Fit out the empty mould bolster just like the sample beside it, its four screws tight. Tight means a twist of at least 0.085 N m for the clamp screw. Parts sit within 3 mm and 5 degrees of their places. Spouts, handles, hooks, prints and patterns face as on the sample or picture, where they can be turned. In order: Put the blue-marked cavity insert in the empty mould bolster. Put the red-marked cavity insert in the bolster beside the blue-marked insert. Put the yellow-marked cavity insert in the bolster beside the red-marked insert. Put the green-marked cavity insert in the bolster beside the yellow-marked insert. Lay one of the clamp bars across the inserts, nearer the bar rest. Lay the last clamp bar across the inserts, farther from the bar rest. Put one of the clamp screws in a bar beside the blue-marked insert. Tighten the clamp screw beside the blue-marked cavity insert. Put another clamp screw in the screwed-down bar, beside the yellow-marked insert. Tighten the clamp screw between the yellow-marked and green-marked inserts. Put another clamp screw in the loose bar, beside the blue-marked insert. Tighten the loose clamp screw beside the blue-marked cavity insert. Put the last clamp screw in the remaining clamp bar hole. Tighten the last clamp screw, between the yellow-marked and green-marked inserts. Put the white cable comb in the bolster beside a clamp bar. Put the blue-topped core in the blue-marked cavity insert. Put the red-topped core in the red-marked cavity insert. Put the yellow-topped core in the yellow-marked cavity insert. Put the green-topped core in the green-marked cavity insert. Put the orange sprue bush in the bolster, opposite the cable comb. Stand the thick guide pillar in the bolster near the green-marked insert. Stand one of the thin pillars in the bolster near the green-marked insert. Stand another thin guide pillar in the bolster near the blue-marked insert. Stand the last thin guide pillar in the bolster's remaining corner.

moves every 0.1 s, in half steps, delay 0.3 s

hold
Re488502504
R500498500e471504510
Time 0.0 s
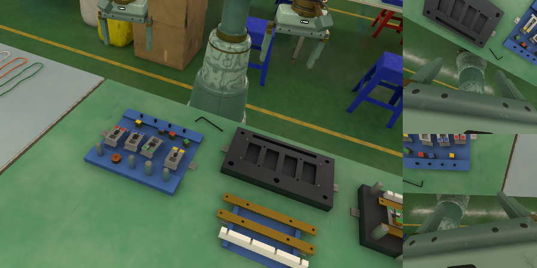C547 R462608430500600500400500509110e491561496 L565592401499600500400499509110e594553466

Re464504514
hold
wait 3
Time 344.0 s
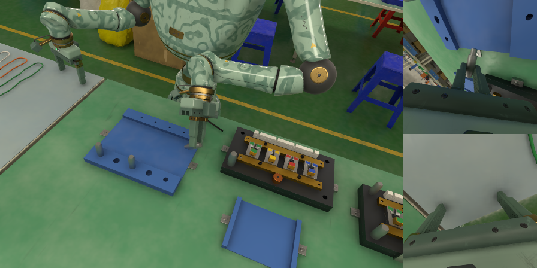C547 R401663461500600500419500559110e456617506 L513648374497571429575549545017e584595394

L490496503477524482500
L488496505478524480500
L488496505478524480500
L488496505479524481500
L488496505479522481500e484496490
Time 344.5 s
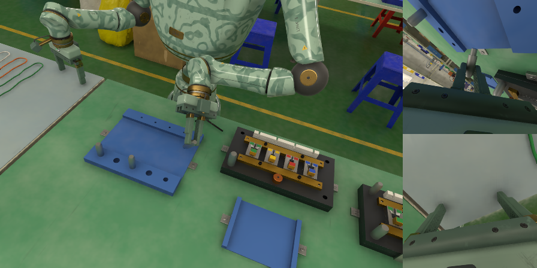C547 R401663461500600500419500559110e456617506 L510647375491556418590540517017e581597394

L488496505479522481500
L488498505479524481500
L488498505478524480500
L487498506478524480500
L485500507477524482500
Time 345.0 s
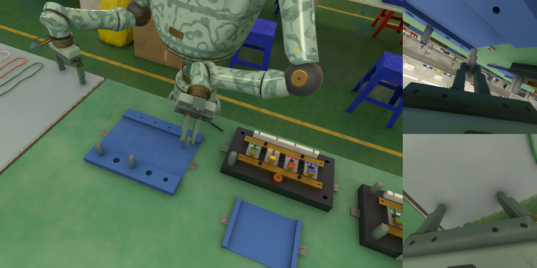C547 R401663461500600500419500559110e456617506 L507646376480541411597524489017e577596392

L486504509479522484500
L485512510486516486500
L486520509491510489500
L491518505
L497514503
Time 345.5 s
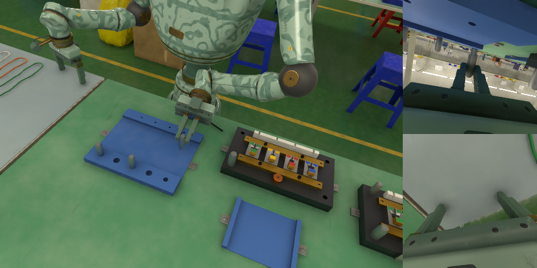C547 R401663461500600500419500559110e456617506 L503647378468527409594503467017e572596391

hold
hold
hold
L502500499
L502502499497502500500
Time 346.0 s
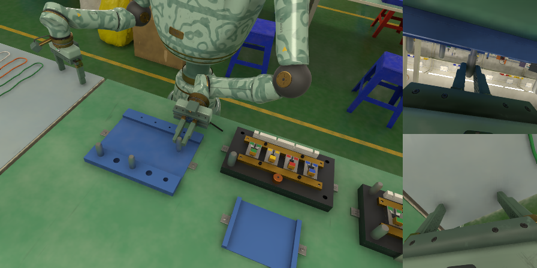C547 R401663461500600500419500559110e456617506 L502650379466527410594501465017e570597392

L500502500
L500502500500500500500
L500504500
L500504500
L501504502
L501504502
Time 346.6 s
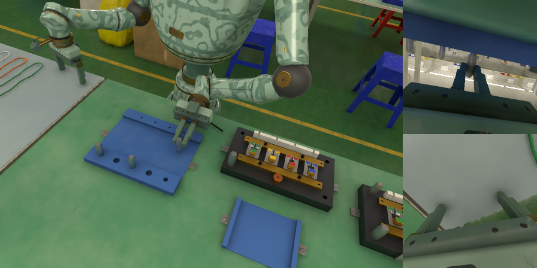C547 R401663461500600500419500559110e456617506 L502651378466526410594500465017e570597392

hold
L500504500
hold
L500500500500500500500
hold
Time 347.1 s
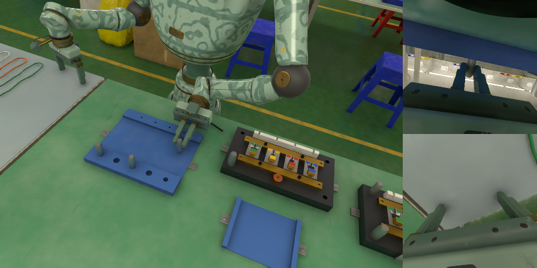C547 R401663461500600500419500559110e456617506 L502652378466526409594500465017e570598392

hold
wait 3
L500500500502500499510
hold
hold
hold
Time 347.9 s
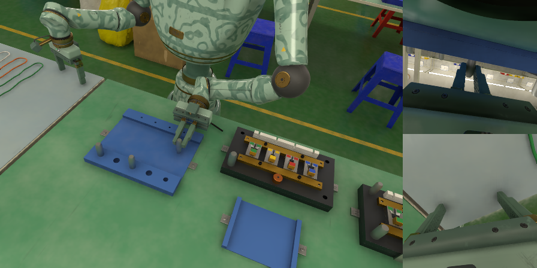C547 R401663461500600500419500559110e456617506 L502652378466525409594500465017e570598392

hold
hold
hold
L506496513
L510492528
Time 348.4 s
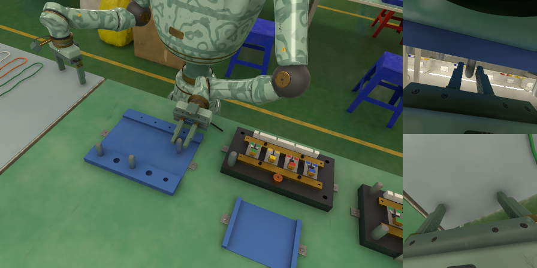C547 R401663461500600500419500559110e456617506 L502652378466526410594500465027e570598392

L515488540
L515486540
L511490532
L508494522
L505496512
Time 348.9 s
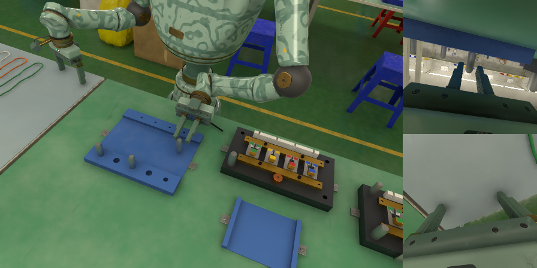C547 R401663461500600500419500559110e456617506 L504650385466526410594500465027e573600395

hold
hold
hold
L498496501509500498505
L498492501516500494500
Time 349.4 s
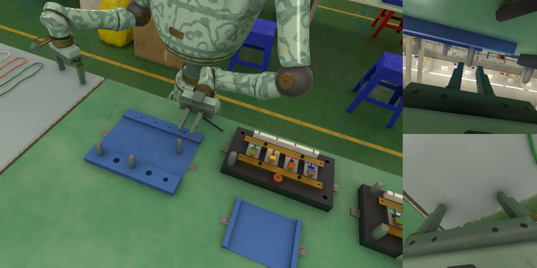C547 R401663461500600500419500559110e456617506 L506649388466526410594500465027e574601397

L501490502522500492500
L503488500526500491500
L500486500531500490500e507472471
L500488500534500487500e505468469
L500488500537500485500e507468471
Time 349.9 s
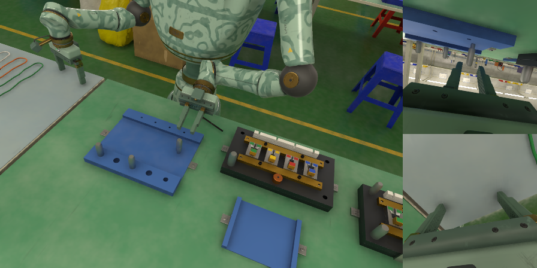C547 R401663461500600500419500559110e456617506 L506647389468542415594501465032e576597393

L500488500540500485500e507466471
L500486500540500485500e505464469
L500486500541498484500
L500486500545492488500
L502486499546484493500
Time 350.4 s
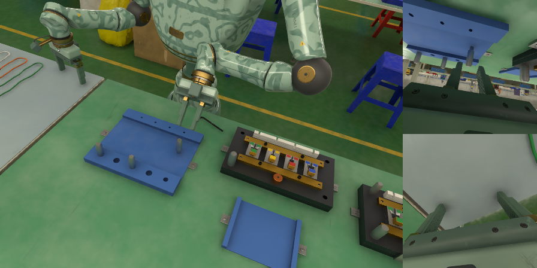C547 R401663461500600500419500559110e456617506 L506644389475572435594500465032e578588385

L500486497546474498500
L499488498545462501500
L499488496543452501500
L498488494540444501500
L498490494537438500500
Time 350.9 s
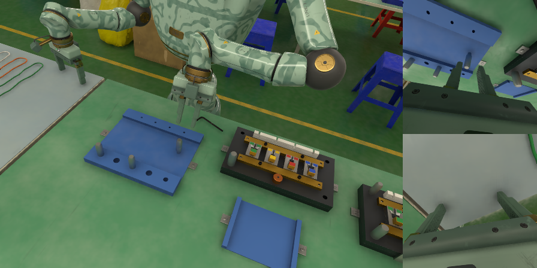C547 R401663461500600500419500559110e456617506 L506640389488594468599507484032e579579379

L498492491531432500500
L498492491524426498500
L497492490519424497500
L495496488510422499500
L496498485503418500500
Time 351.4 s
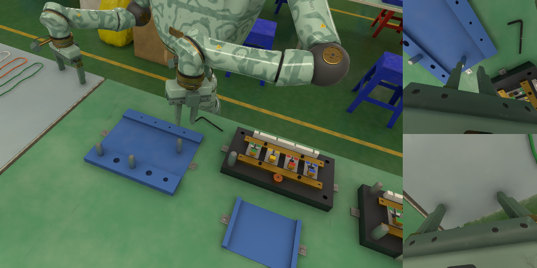C547 R401663461500600500419500559110e456617506 L505637386499600495589503546032e577576376

L496500485500416500500
L495500488498416501500
L497502490498414501500
L497504490500414500500
L497504490500416500500
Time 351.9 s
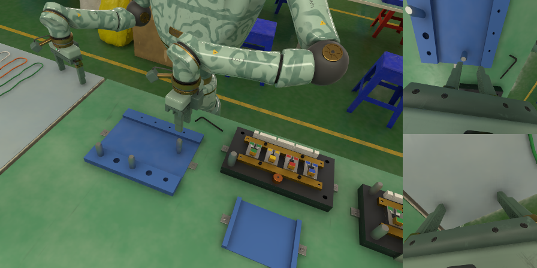C547 R401663461500600500419500559110e456617506 L504637383500600500532500595032e576574375

L496506493498420501500
L498506494498422501500
L499508496500426500500
L499508496500430500500
L499508496500434500500
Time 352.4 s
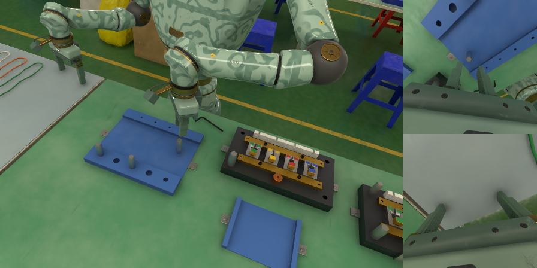C547 R401663461500600500419500559110e456617506 L503638380500600500456500590032e575574375

L499506498500442500500
L500506500500448500500
L500506500498456501500
L500506500500464503500
L500504500501478502500
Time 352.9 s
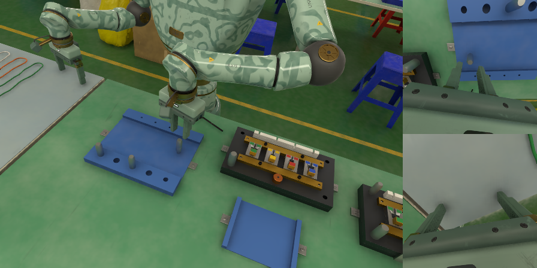C547 R401663461500600500419500559110e456617506 L502641379501600500414501551032e574575375

hold
hold
hold
L501518502500502500500
L500538503
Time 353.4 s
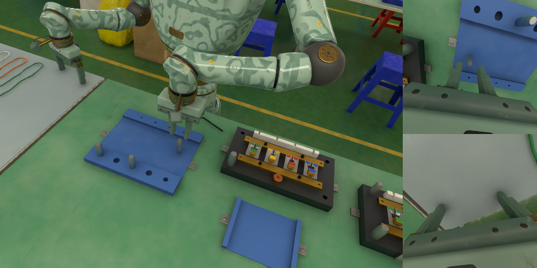C547 R401663461500600500419500559110e456617506 L502642379500600501406500535032e574575375

L500550503
L501550502
L501540502
L500526500
hold
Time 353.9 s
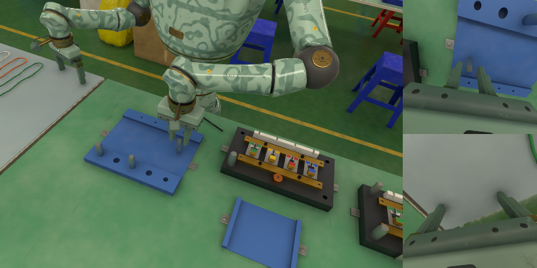C547 R401663461500600500419500559110e456617506 L502651380500600501406500535032e573580377

L500502500
hold
hold
L501498502500500500468
hold
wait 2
